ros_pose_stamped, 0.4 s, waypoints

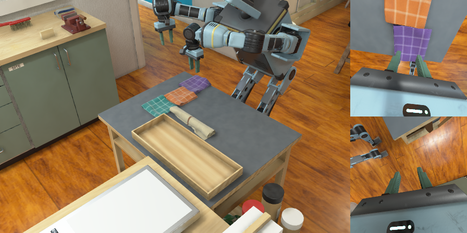R 478 -295 1008, 3 14 -99, 98 -21 0, 45. L 517 -22 957, -1 5 -100, -9 -100 -5, 40. Base. Camera 1586 1162 1890, -48 -62 -62, -76 65 -6
right_pose: {position: {x: 0.4777, y: -0.2955, z: 1.0083}, orientation: {x: -0.776, y: -0.627, z: -0.055, w: 0.043}}
right_gripper: {position: 0.0448}
left_pose: {position: {x: 0.5167, y: -0.0224, z: 0.9569}, orientation: {x: -0.999, y: 0.043, z: 0.004, w: 0.024}}
left_gripper: {position: 0.0404}
base: {forward: 0.0000, left: 0.0000, turn_left: 0.000}

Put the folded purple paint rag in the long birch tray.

right_pose: {position: {x: 0.4739, y: -0.3430, z: 1.0082}, orientation: {x: -0.704, y: -0.705, z: -0.061, w: 0.066}}
right_gripper: {position: 0.0478}
left_pose: {position: {x: 0.5151, y: -0.0784, z: 0.9298}, orientation: {x: -0.999, y: 0.003, z: 0.001, w: 0.036}}
